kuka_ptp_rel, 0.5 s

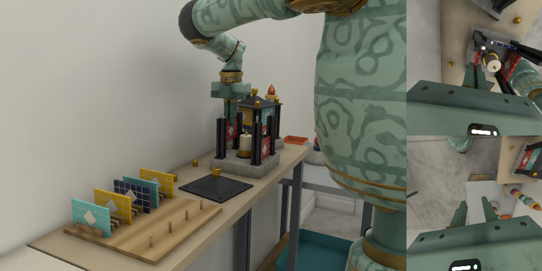R joints 106 74 -84 119 -125 131 -129, 361 -347 372, 1 0 -100, 78 62 1, 34. L joints 82 9 -99 63 -121 91 -33, 524 43 134, 0 0 -100, -88 -47 0, 5. Torso joints 452. Base. Camera -383 701 379, 82 -51 -25, -53 -85 0

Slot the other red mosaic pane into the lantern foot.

L: PTP_REL {A1 -3.93, A2 -1.95, A3 -0.65, A4 -4.81, A5 -0.46, A6 -3.81, A7 -0.54}
L: GRIP(0.0)
